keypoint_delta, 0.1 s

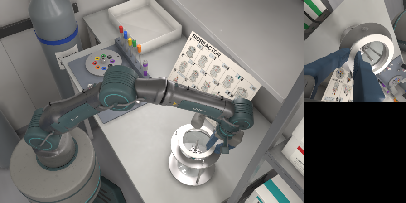R 220 1016 559, -21 97 9, -88 -23 41, 16. Base. Camera 1223, 0 80 60, 100 0 0

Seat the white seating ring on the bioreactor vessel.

R500520499493498504506501498 B500500500
